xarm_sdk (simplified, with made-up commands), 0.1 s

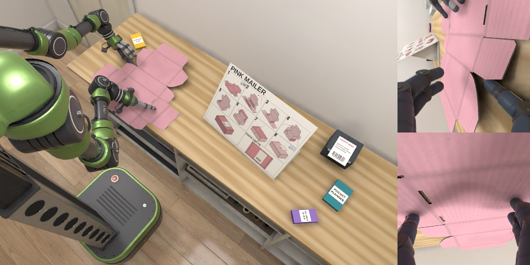R 469 56 19, 60 4 -80, -1 100 5, 126, tips 0 -76 145, 12 75 146, -12 74 147. L 603 257 50, 1 -91 -42, 1 42 -91, 59, tips 0 39 145, 12 -37 147, -12 -37 147. Base. Camera 57 -640 1117, 36 30 -88, 64 -77 0
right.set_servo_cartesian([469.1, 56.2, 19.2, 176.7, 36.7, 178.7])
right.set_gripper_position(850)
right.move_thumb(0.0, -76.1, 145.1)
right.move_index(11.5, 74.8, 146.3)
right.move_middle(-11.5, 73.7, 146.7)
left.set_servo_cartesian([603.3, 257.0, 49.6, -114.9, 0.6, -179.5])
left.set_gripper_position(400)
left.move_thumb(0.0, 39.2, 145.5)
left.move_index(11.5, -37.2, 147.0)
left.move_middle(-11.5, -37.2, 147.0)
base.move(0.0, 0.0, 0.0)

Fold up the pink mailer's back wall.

right.set_servo_cartesian([469.1, 55.1, 6.7, 176.3, 35.9, 178.7])
right.set_gripper_position(794)
right.move_thumb(0.0, -61.1, 150.2)
right.move_index(11.5, 63.0, 149.5)
right.move_middle(-11.5, 73.6, 146.8)
left.set_servo_cartesian([604.3, 215.4, 48.7, -115.0, -0.4, -179.5])
left.set_gripper_position(402)
left.move_thumb(0.0, 38.7, 145.6)
left.move_index(11.5, -37.6, 147.0)
left.move_middle(-11.5, -37.6, 147.0)
base.move(0.0, -0.1, 0.0)
